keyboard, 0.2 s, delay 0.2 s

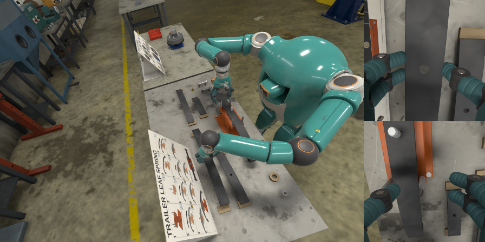R 114 669 678, -1 99 -11, -97 -4 -25, 57, tips 0 -37 145, 12 37 147, -12 36 146. L 0 775 380, -7 98 17, 97 2 25, 38, tips 0 27 144, 12 -28 146, -12 -27 147. Base. Camera 864, -13 77 63, 99 17 0

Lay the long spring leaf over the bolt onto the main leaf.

R> a36 f8 w25 L> d20 r23 w33 x15
